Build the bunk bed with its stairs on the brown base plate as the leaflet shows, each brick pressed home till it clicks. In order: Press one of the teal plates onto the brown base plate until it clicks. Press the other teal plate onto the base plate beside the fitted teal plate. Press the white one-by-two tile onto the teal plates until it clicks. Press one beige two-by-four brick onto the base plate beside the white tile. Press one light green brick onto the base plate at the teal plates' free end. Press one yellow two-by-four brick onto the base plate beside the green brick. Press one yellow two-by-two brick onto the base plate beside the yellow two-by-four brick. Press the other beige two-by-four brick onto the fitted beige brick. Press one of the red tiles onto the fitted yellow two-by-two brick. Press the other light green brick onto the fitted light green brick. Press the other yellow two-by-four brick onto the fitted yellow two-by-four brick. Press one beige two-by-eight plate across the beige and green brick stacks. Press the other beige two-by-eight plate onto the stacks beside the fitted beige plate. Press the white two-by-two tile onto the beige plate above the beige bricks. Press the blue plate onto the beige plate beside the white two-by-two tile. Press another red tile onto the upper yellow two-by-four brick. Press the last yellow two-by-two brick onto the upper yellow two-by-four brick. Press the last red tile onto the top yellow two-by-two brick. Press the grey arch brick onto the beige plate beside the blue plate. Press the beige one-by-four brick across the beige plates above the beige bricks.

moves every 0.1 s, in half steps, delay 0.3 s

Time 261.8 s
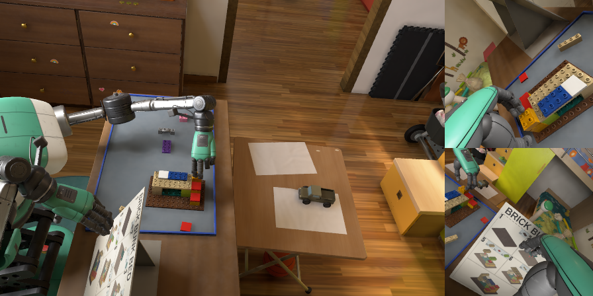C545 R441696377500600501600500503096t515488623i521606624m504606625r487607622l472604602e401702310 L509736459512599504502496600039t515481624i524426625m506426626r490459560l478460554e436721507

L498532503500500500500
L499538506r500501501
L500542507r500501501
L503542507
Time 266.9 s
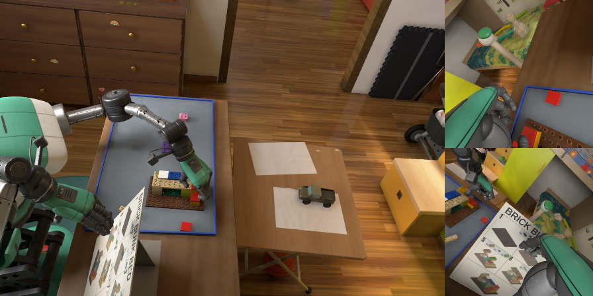C545 R441696376500600501600500503096t515488623i521606624m504606625r487607622l472604602e400702310 L506738434503600507424498565028t516483607i516425607m506457574r490460566l478460560e435719508

L495526459496462500500
L495532459496462500500
L496536460496464500500
L496540467496470500500
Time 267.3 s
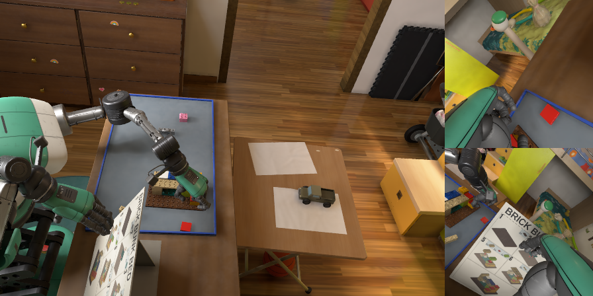C545 R441696377500600501600500503096t515488623i521606624m504606625r487607622l472604602e400702310 L505743425500600503408499539027t516482607i516424607m506457575r490460566l478460560e437717503

L497542475497476501500
L498538485497486501500
L499528495
L498516499e499494502
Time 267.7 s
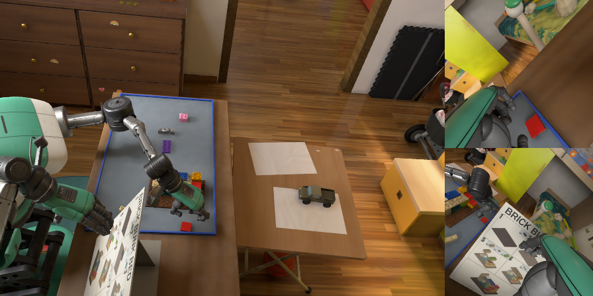C545 R441696376500600501600500503096t515488623i521606624m504606625r487607622l472604602e400702310 L504750417500600500401500517027t516482607i516424607m506457575r490460566l478460560e439718496

L497508501e500490500
L500504500
hold
L500502500
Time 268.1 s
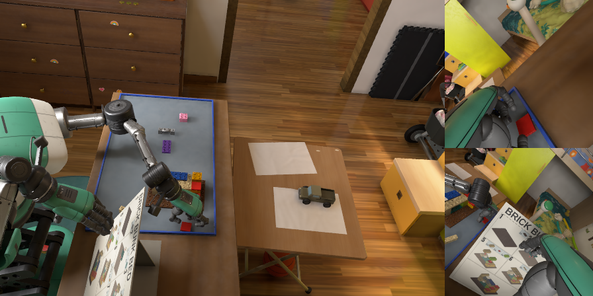C545 R441696377500600501600500503096t515488623i521606624m504606625r487607622l472604602e401702310 L504755415500600499401500513027t516482607i516424607m506457575r490460566l478460560e439720495

hold
hold
L497510501501498498500
L494522499503496499500
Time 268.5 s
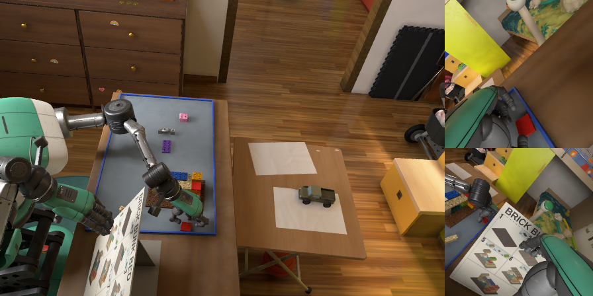C545 R441696377500600501600500503096t515488623i521606624m504606625r487607622l472604602e401702310 L504755415500600499401500513027t516482607i516424607m506457575r490460566l478460560e439720495

L494526499
L496522500
hold
L499508502
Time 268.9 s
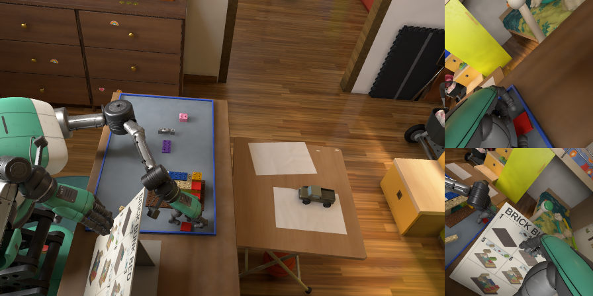C545 R441696377500600501600500503096t515488623i521606624m504606625r487607622l472604602e401702310 L503758415500600500401500511027t516482607i516424607m506457575r490460566l478460560e439721495

L500508500500500500500
Li499500501
hold
L499504502
L499498502t501499500i500501501
Lt501495500i500504501
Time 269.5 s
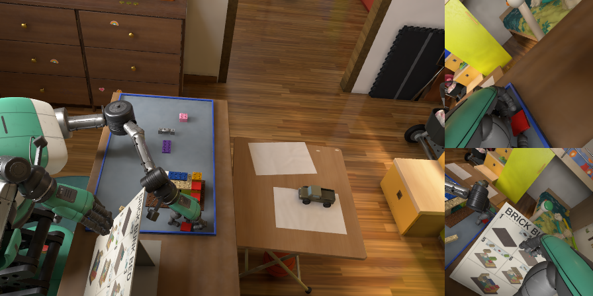C545 R440696377500600501600499503096t515488623i521606624m504606625r487607622l472604602e401702310 L503759415501600500401501511027t516482606i516424607m506457575r490460566l478460560e439722495

L500498500i501505500
Li501505500
Lt500498500i501505500
Li500505500
Lt499504500i500505500
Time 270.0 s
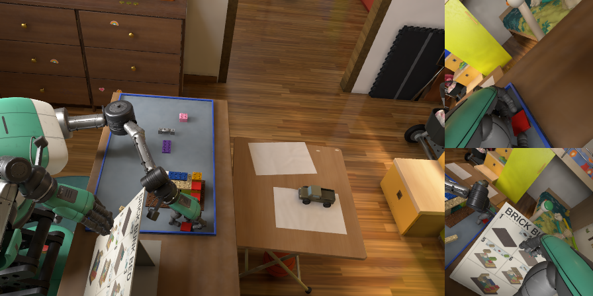C545 R441696377500600501600500503096t515488623i521606624m504606625r487607622l472604602e401702310 L503758416500600500401500511021t517479606i517428608m506457575r490460566l478460560e439721495

Li501505500
Li501505500
Lt500501500i500505500
Li500505500
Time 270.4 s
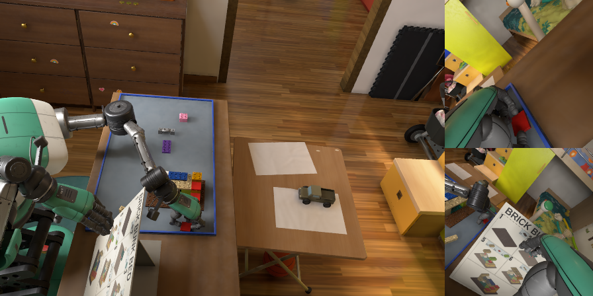C545 R441696377500600501600500503096t515488623i521606624m504606625r487607622l472604602e401702310 L503758415500600500401500511017t516477606i517433608m506457574r490460566l478460560e439721495

Li500501500
Lt501495499i501503498m500500499r500500498l501500499
Lm500500497r500500497l501500498
Li501505498r500500497l500500497
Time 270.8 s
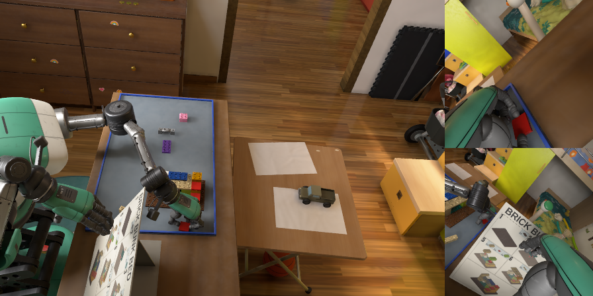C545 R441696377500600501600500503096t515488623i521606624m504606625r487607622l472604602e401702310 L503758415500600500401500511018t516481607i518439609m506457574r490460566l478460560e439721495

Lt500496499i501507497m500500497r500500497
Li501508496m500500497r500500497l500500498
Lt499495498i501509496m500500497r500500497l501499498
hold
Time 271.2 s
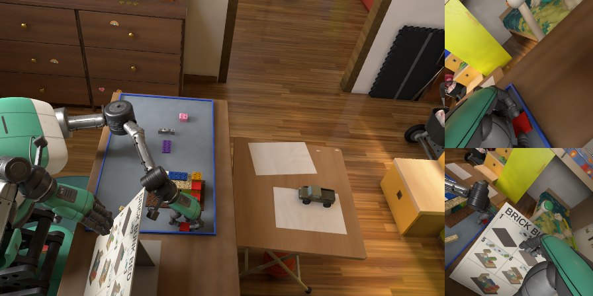C545 R441696377500600501600500503096t515488623i521606624m504606625r487607622l472604602e401702310 L503758415500600500401500511017t517479607i518437609m506457572r490460564l479460558e439721495

L500502500t500494497i502510495m500500497r500499498l500499498
L500496500
L500488500t500494496i502512494m501500497r500499498l500500498
L500480500
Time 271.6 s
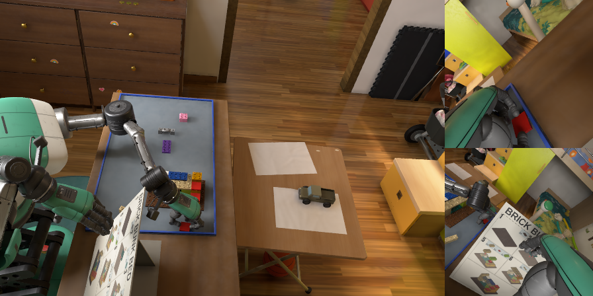C545 R440696377500600501600499503096t515488623i521606624m504606625r487607622l472604602e401702310 L503758415500600500401500511016t517478608i518436609m506457568r490460560l479460555e439721495

L500482500t499494496m500499498r500499498l500499498
hold
hold
Lt498494496m500499498r499499498l500500499
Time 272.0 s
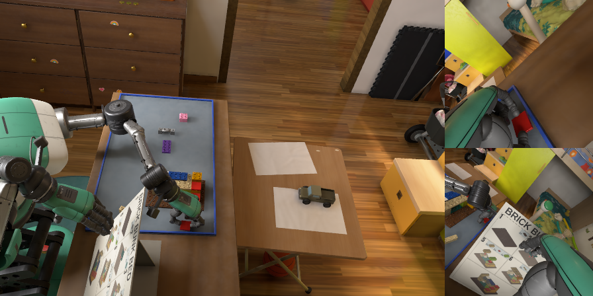C545 R441696376500600501600500503096t515488623i521606624m504606625r487607622l472604602e401702310 L503755415500600500401500511016t518477608i518436609m507456565r490459558l479459553e439720495

hold
L498492503
L499478509
L504462528
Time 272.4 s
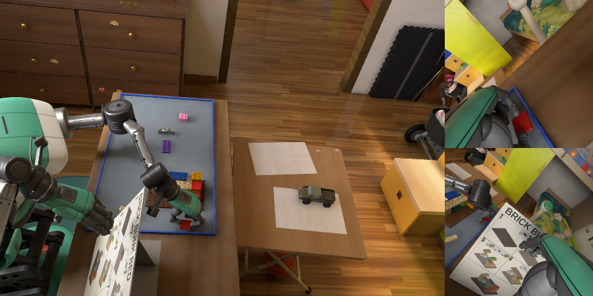C545 R441696377500600501600500503096t515488623i521606624m504606625r487607622l472604602e401702310 L503754415500600500401500511017t517477608i518436609m506455563r490458556l478458551e439720495

L506452551497498501500e486472531
L507448572497496501500
L506450586496496502500
L508462594496496502500
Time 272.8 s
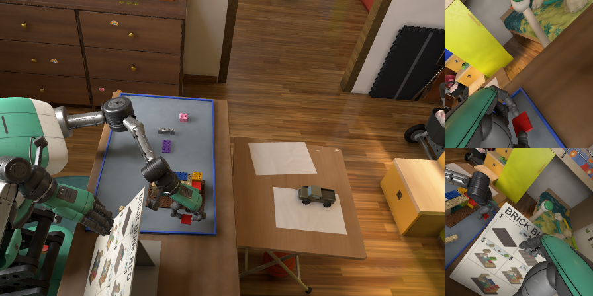C545 R441696376500600501600500503096t515488623i521606624m504606625r487607622l472604602e401702310 L504749419500600500401500511017t517477609i518436609m506455562r490457556l478458551e439718496

L512466599496496502500
L512474596496496502500
L509480592497494501500e474494547
L506494574e477496538
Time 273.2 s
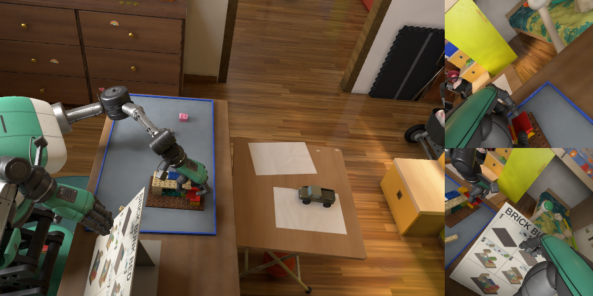C545 R441696376500600501600500503096t515488623i521606624m504606625r487607622l472604602e400702310 L506739437499600497400499508017t517477609i518436609m506455562r490457556l478458551e435715507

L505506553499498502500e484500526
L502514527t498494495
L500518512
L499514502
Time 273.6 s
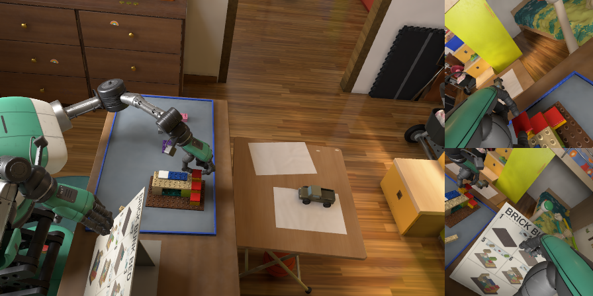C545 R441696377500600501600500503096t515488623i521606624m504606625r487607622l472604602e400702310 L509735454498600495400499505017t517477609i518436609m506455562r490457556l478458551e430716517

L498510499
hold
hold
hold
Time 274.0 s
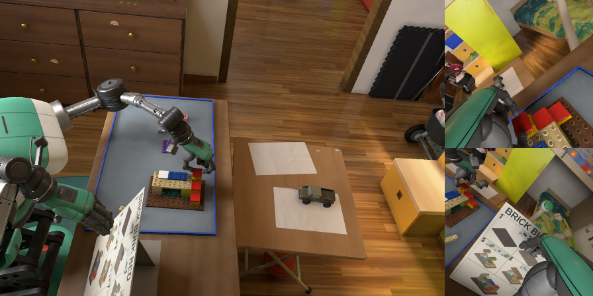C545 R441696377500600501600500503096t515488623i521606624m504606625r487607622l472604602e401702310 L509738456497600495400498505017t517477608i518436609m506455562r490457556l478458551e429717520

L498508499499494497500
L498512499500490496500
L497516501
L498514499
L500510500
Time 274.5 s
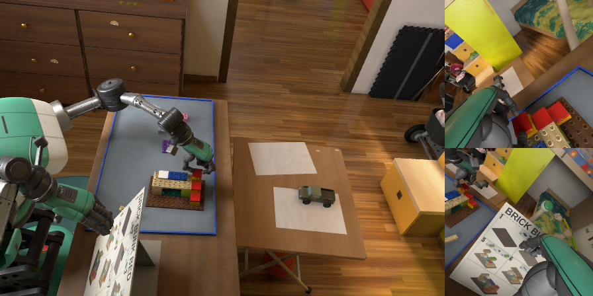C545 R441696377500600501600500503096t515488623i521606624m504606625r487607622l472604602e401702310 L509739456498600495400498503017t516477608i518436609m506455562r490457556l478458551e429717520

hold
hold
hold
L502506501
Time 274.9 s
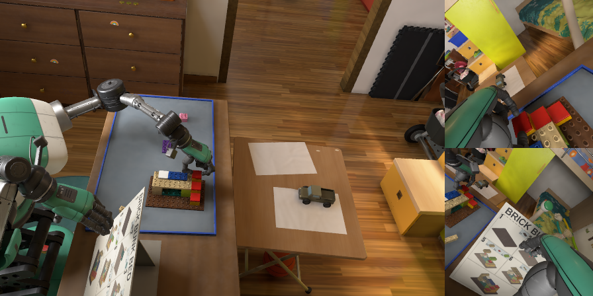C545 R440696377501600501600499503096t515488623i521606624m504606625r487607622l472604602e401702310 L509741456500600495400500500017t516477608i518436609m506455562r490457556l478458551e429718520

L502506501500498500500
L503506502
L502506501
hold
L500508500
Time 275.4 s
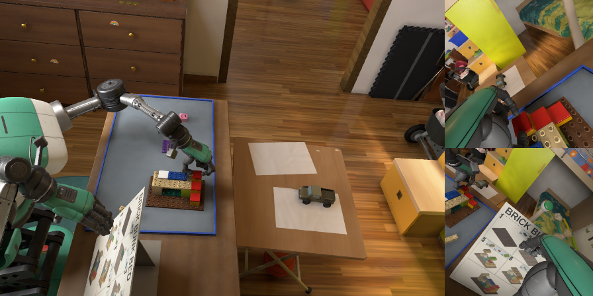C545 R441696376500600501600500503096t515488623i521606624m504606625r487607622l472604602e401702310 L509741456500600495400500500017t516477608i518435609m506455562r490457556l478458551e429718520

Lt497494496
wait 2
L500506500t499497498i501507497
L499504502t501500500i500501500
Lt500501500i500499500
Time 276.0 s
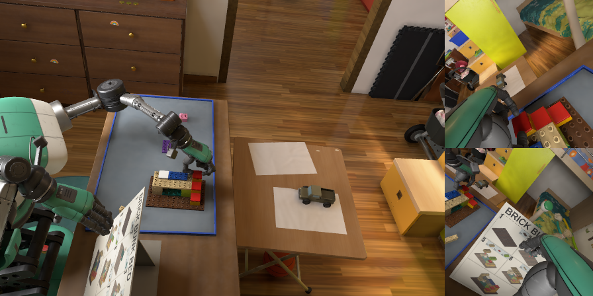C545 R440696376501600501600499503096t515488623i521606624m504606625r487607622l472604602e401702310 L509741456500600495400500500017t516477608i518435609m506455562r490457556l478458551e429718520

L500502500t500502500i500498500
L500496500t499503500i500497500
L500490500t501495498i500502498m500502512r500502510l501503509
L497490501505502499500t501489498
L494496499510502499500t502487499i500502499
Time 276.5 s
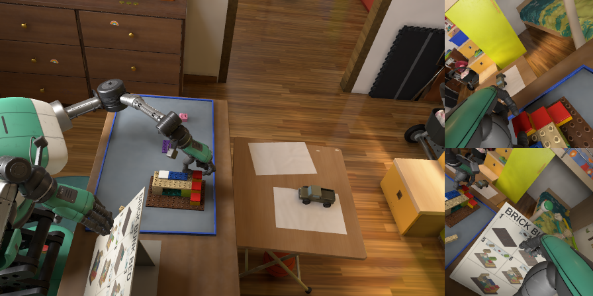C545 R441696376500600501600500503096t515488623i521606624m504606625r487607622l472604602e401702310 L509741456500600495400500499018t516478608i518434609m506455562r490457556l478458551e429718520

L496500500509502501500t501490500r500500503
Lt500499498i501506497m500500499r501500500l500499499
Lt500506500i500502500m500499500r500500501l500499500
Lt500502500i500504501
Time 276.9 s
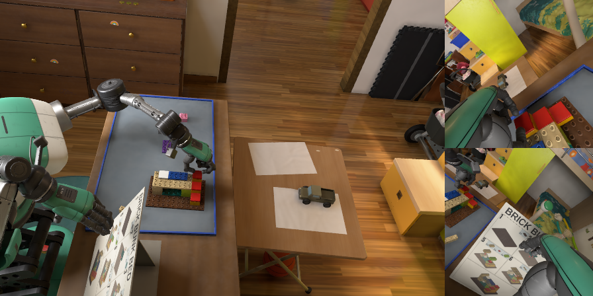C545 R441696377500600501600500503096t515488623i521606624m504606625r487607622l472604602e401702310 L509739457500600497400500500010t517471606i518436608m506457573r490460565l479461559e429717520

Lt500498501i500503502m500500501
Li501505500
Lt500496500i501505500
Lt500497500i501505500
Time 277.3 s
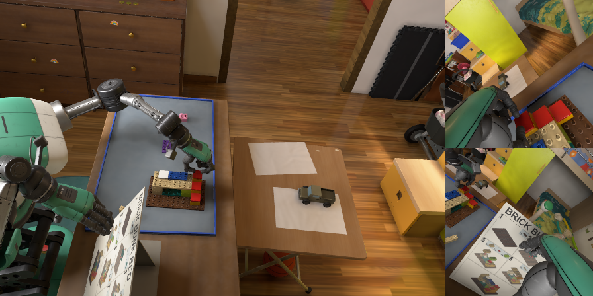C545 R441696377500600501600500503096t515488623i521606624m504606625r487607622l472604602e401702310 L509739457500600500400500501007t518469606i518439608m506456574r490460566l478461560e429717519

Lt500497500i500505500
Lt500498500i500504500
Lt500497500
Lt500497500
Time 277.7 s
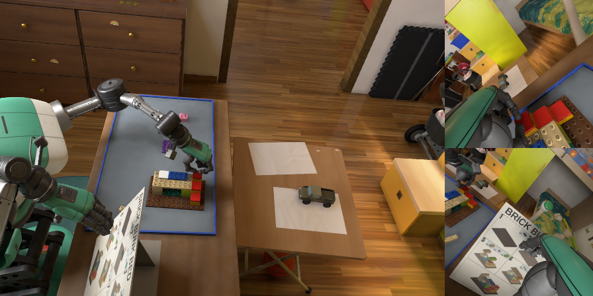C545 R441696377500600501600500503096t515488623i521606624m504606625r487607622l472604602e401702310 L509739457500600500400500501000t518464607i519445608m506457574r490460566l478460560e429717519

L498510499t500496499i500501499
L498518499t500495499
L497524501t500496497i501506497m500500499r500500499l501500499
L497526501t501495496i502507496m500500497r500500497l501500497
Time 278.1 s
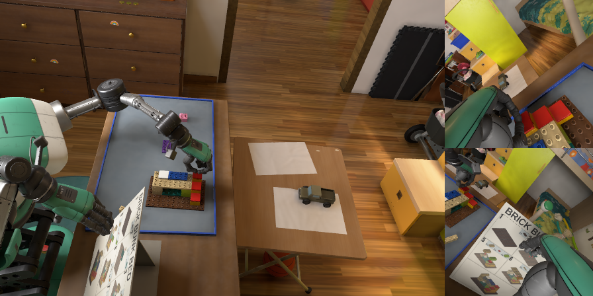C545 R441696377500600501600500503096t515488623i521606624m504606625r487607622l472604602e401702310 L509739457500600500400500501000t518462607i519448609m506457574r490460566l478460560e429717519

L497532501t502490493i503512493
L497532501t503484489i503516489m500500497r500500497l501500497
L497530501m500500497r500500497
L500528504t503484491i503515491l500500498
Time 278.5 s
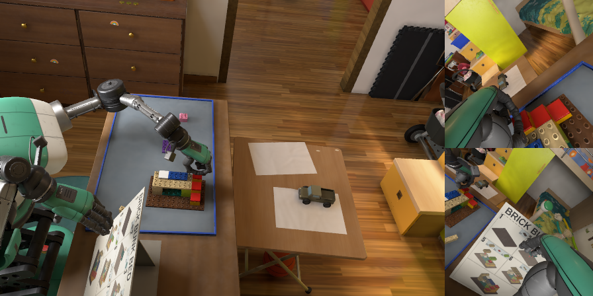C545 R440696376501600501600499503096t515488623i521606624m504606625r487607622l472604602e401702310 L509741457501600499400501501000t517460605i520449607m506457573r490460565l479460559e429718520

L502512504t502489494i502509494m500500499r500500499l501500500
L502494504t501501501i499497500m500500502r500500502l500500502e504484490
L502482504t501509503i498488502r500500504l500501503e500478493
L499472502t500511503i498487502m500500502r500499503
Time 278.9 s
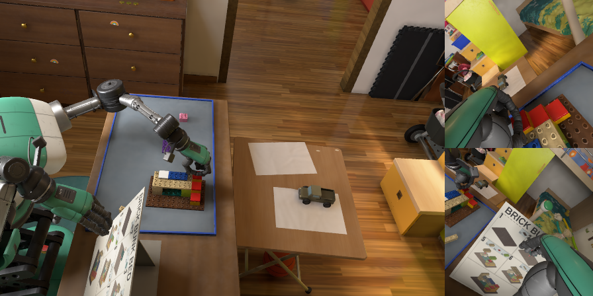C545 R440696376501600501600499503096t515488623i521606624m504606625r487607622l472604602e400702310 L508742456502600499400502501000t517460605i520450606m507457569r490460562l479460556e429719520

L497480501m500500502r500500502l500500502
Lt500503499m500500502
Lm500500502
Lm500500502
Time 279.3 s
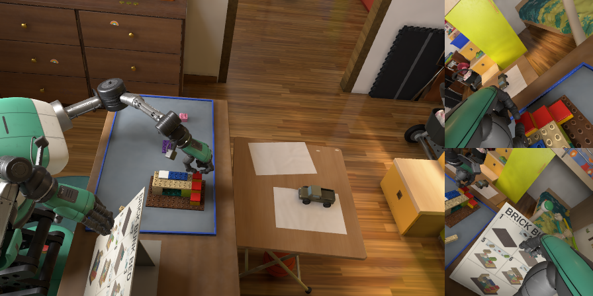C545 R441696377500600501600500503096t515488623i521606624m504606625r487607622l472604602e401702310 L509739457500600500400500501000t518464607i518442607m507457571r490460564l479461558e429716519

hold
L498496499
L500488500
L500482500
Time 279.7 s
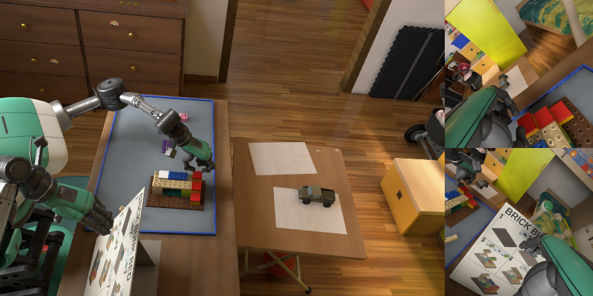C545 R441696377500600501600500503096t515488623i521606624m504606625r487607622l472604602e401702310 L509737457500600500400500501008t518469606i518436608m507457573r490460566l479461559e429716519

L500482500
L498488499
hold
hold
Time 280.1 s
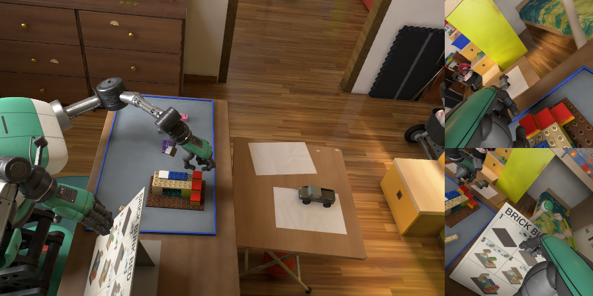C545 R441696377500600501600500503096t515488623i521606624m504606625r487607622l472604602e401702310 L509735457500600500400500501008t518469606i518436608m507457574r490460566l479461559e429715518

hold
Lt500501502i500499502
Lt500506508i498491510
Lt501521517i497475517
Lt500534516i498467513
Lt498532508i500474504
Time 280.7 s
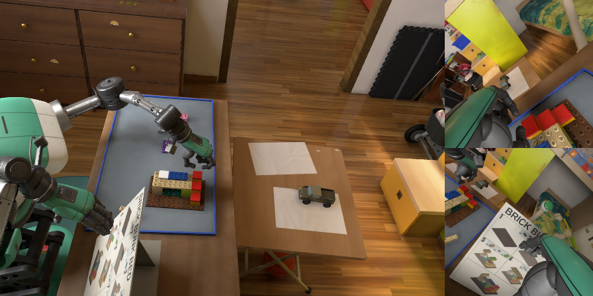C545 R441696377500600501600500503096t515488623i521606624m504606625r487607622l472604602e401702310 L509733457500600500400500501008t518470607i517436609m507457574r490460566l479461559e429714518

Lt497520500i501487499
Lt498510497i501493498
hold
hold
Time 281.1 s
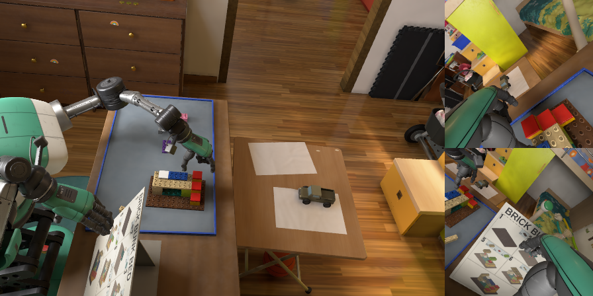C545 R441696377500600501600500503096t515488623i521606624m504606625r487607622l472604602e401702310 L509733457500600500400500501058t517503625i515402625m507457574r490460566l479461559e429714518

Li500499500
L498502503t499491502i499510502
L491498515t499488502i499512502
L483496532t500490501
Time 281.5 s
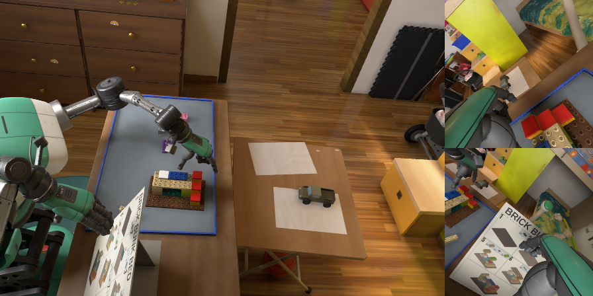C545 R441696377500600501600500503096t515488623i521606624m504606625r487607622l472604602e401702310 L509733457500600500400500501071t516512623i516395623m507457574r490460566l479461559e429714518

L468496556t500494500i500505500
L459500575t500499500i500501500
L451504587500498500500t500491501i500509501m500500499r500500499l500500499e440508567
L448508593t500498500i500501500m499500500r500500501l500500501e434510565
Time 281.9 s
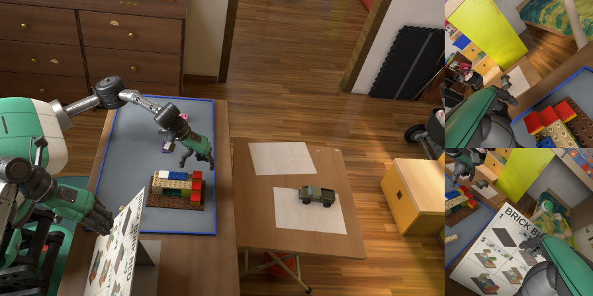C545 R441696376500600501600500503096t515488623i521606624m504606625r487607622l472604602e401702310 L508733459500600500400500501057t515503624i515405625m507457574r490460566l479461559e428714521

L447510594r500500501l500500501e429514562
L447512594m500500501e425516557
L448514593
L448516593
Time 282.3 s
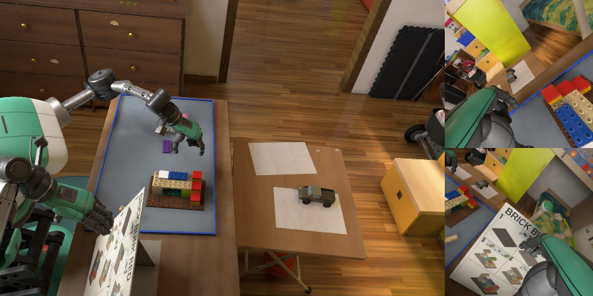C545 R441696377500600501600500503096t515488623i521606624m504606625r487607622l472604602e401702310 L499733477501600500400501500046t515495625i515412626m506457574r490460565l478461559e417717534

L448520593
L448524593
L451528587500498500500
L455532581
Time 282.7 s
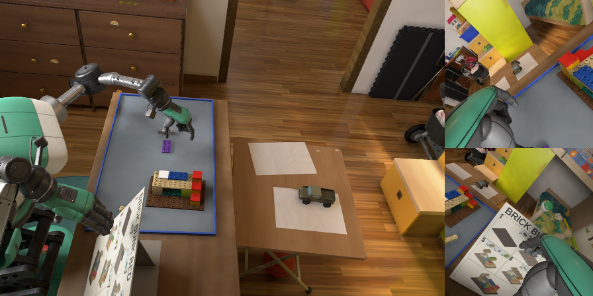C545 R441696377500600501600500503096t515488623i521606624m504606625r487607622l472604602e401702310 L489736497501600500400501500050t515498624i515409625m506457575r490460566l478461560e401722546

L466534559
L478532540
L489528519
L496520507
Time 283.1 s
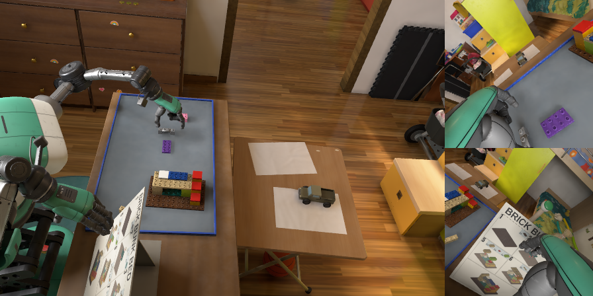C545 R441696377500600501600500503096t515488623i521606624m504606625r487607622l472604602e401702310 L480741516501600500400501499050t515498624i515409625m506457575r490460566l478461560e384726553

L500514500
L500510500
hold
hold
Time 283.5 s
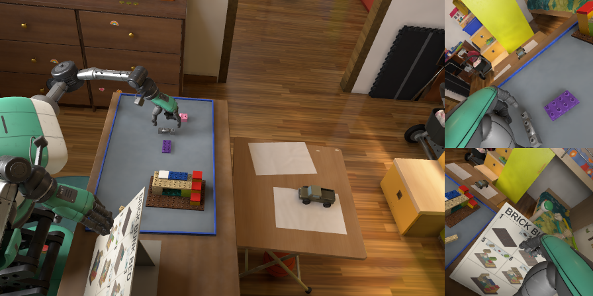C545 R441696377500600501600500503096t515488623i521606624m504606625r487607622l472604602e401702310 L477746521501600500400501499050t515498624i515409625m506457575r490460566l478461560e378727554

L500502500
L500510500
L500520500502502501500
L500526500
L500526500
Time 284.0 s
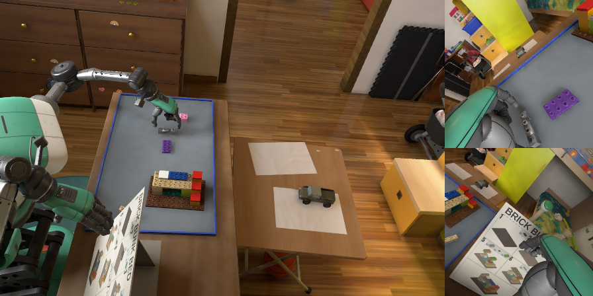C545 R441696377500600501600500503096t515488623i521606624m504606625r487607622l472604602e401702310 L477747521501600500400501499050t515498624i515409625m506457575r490460566l478461560e378727554

L500520500
L500514500
L500508500
hold
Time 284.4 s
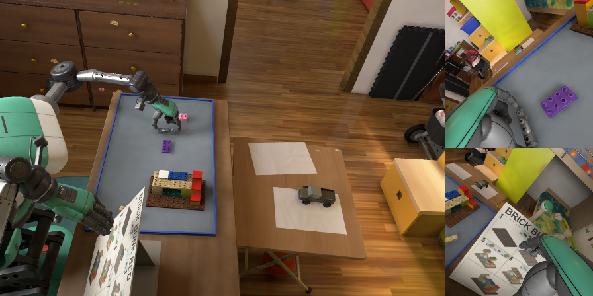C545 R441696377500600501600500503096t515488623i521606624m504606625r487607622l472604602e401702310 L477752522500600501400500500050t515498624i515409625m506457575r490460566l478461560e377728554

hold
Lt500497500i500502500
Lt500495500i500505500
Lt500495500
Lt500495500i500505500
Lt500495500i500505500
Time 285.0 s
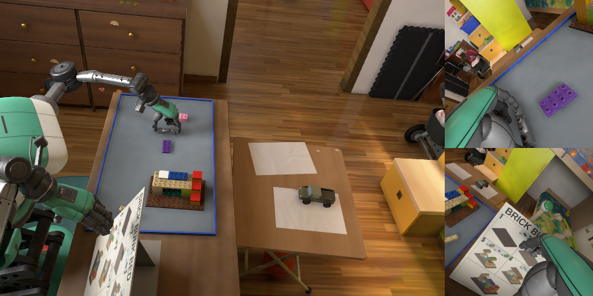C545 R441696377500600501600500503096t515488623i521606624m504606625r487607622l472604602e401702310 L477753522500600500400500500049t515497624i515409625m506457575r490460566l478461560e377728554

Lt500495500i500505500
Lt500498500i500502500
Lt501492500i501508500m500500498r500500498l501500498
Lt501486499i502514499m500500497r500500497
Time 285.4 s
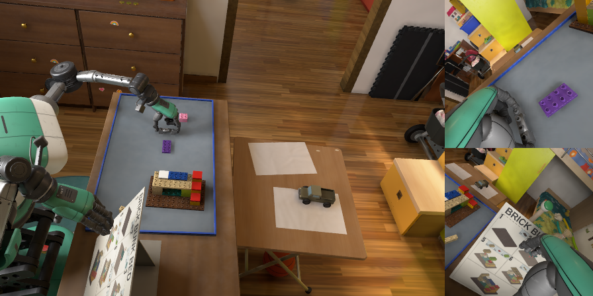C545 R441696377500600501600500503096t515488623i521606624m504606625r487607622l472604602e401702310 L477753522500600500400500500040t515491624i515415625m506457575r490460566l478461560e377728554

Lt501484499i502516499m500500497r500500497l501500497
Lt501483498i501517498m500500497r500500497
L500496500m500500497r500500497l501500497
L500492500m500500497r500500497
L500484500m500500497r500500497l500500498
L498480499m500500497r500500497l500500498
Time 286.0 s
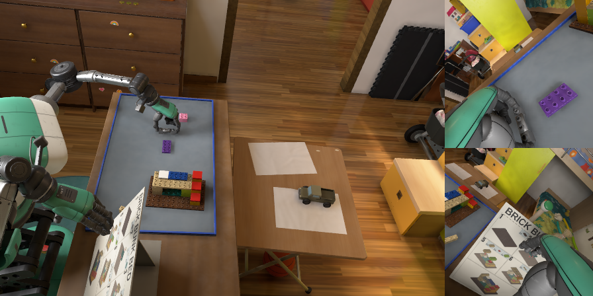C545 R441696377500600501600500503096t515488623i521606624m504606625r487607622l472604602e401702310 L477753522500600500400500500038t515490624i515417625m506457570r490460563l479461557e377728554

L498484499
Lm500500497r500499498l500499498
hold
hold
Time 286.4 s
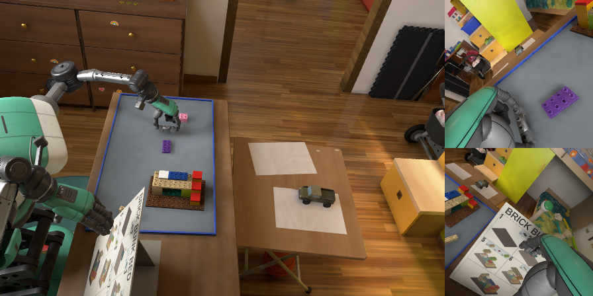C545 R441696377500600501600500503096t515488623i521606624m504606625r487607622l472604602e401702310 L477749522500600501400500500038t515490624i515417625m506457567r490460559l479461554e377728554

L502490489m500499498r499499499l500499499
L504476474
L510466445
L516466421m500499500r500499499l500499499e560480490
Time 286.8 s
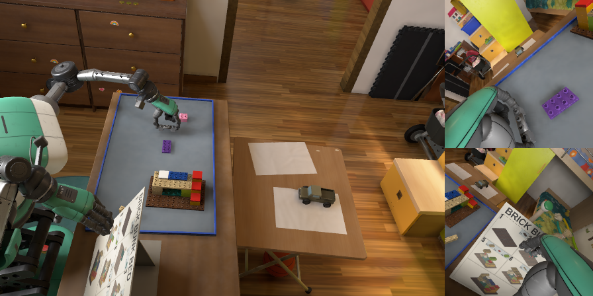C545 R441696377500600501600500503096t515488623i521606624m504606625r487607622l472604602e401702310 L477749522500600500400500500038t515490624i515417625m506457564r491459558l479460552e378728554

L519468404e569476483
L520470398e575472478
L521474393500502500500
L522478391
